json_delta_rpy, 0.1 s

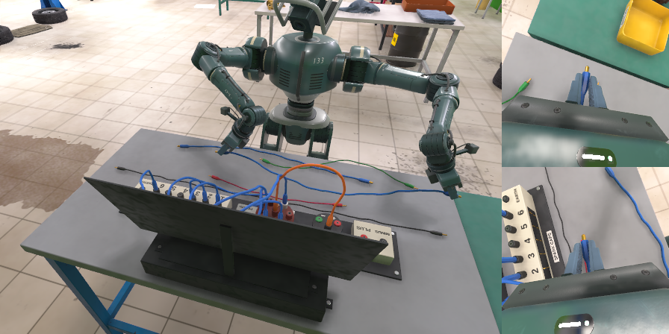R 492 -214 139, -7 -58 -81, -99 11 1, 14. L 500 543 138, -7 56 -82, 99 13 1, 14. Base. Camera 1279 110 779, -73 -20 -65, -27 96 1

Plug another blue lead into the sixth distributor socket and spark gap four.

{"right": {"position": {"x": 0.9, "y": -0.6, "z": 22.1}, "rotation": {"roll": 2.1, "pitch": -0.3, "yaw": -1.8}, "grip": 0.00}, "left": {"position": {"x": -0.1, "y": -4.4, "z": 22.5}, "rotation": {"roll": -2.1, "pitch": -0.5, "yaw": 1.7}, "grip": 0.00}}
